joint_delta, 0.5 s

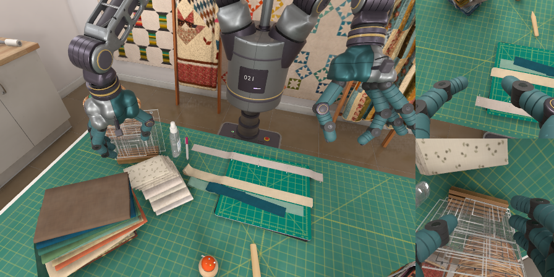R joints -5 61 -26 59 -4 68 42, 824 -339 136, -14 -9 -99, 66 -75 -3, 92, tips 0 -64 232, 37 56 234, 0 56 234, -37 68 235. L joints -33 25 -50 122 0 5 88, 717 352 274, 52 11 -85, 21 -98 0, 59, tips 0 45 232, 37 -164 206, 0 -43 234, -37 -164 207. Torso joints 246. Camera 1299 134 718, -68 -23 -69, -32 95 0

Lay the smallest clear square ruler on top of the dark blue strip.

R484457499500500537501485t500508499i500500500m500500500r500488499 L500500500501500500500501t500500500i500500500m500500500r500500500
